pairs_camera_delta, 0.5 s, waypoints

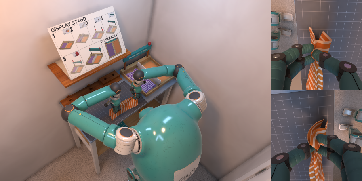R -8 43 1467, -11 60 80, 64 66 -40, 0, tips 0 -8 143, 12 7 146, -12 7 145. L -150 127 1382, -12 59 80, -63 -66 40, 0, tips 0 0 144, 12 -13 145, -12 -10 146. Base. Camera 1270, 8 -63 -77

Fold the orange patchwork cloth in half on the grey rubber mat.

R: position x=-49 y=-8 z=+76 rotation rx=+0.4 ry=-0.2 rz=+0.2 thumb thumb_x=+0 thumb_y=+14 thumb_z=-7 index index_x=+0 index_y=-12 index_z=-6 middle middle_x=+0 middle_y=-12 middle_z=-5 | L: position x=-51 y=-7 z=+76 rotation rx=+0.2 ry=-0.1 rz=+0.1 thumb thumb_x=+0 thumb_y=-15 thumb_z=-9 index index_x=+0 index_y=+9 index_z=-3 middle middle_x=+0 middle_y=+13 middle_z=-5 | base forward=+0 left=+0 turn_left=+0.0
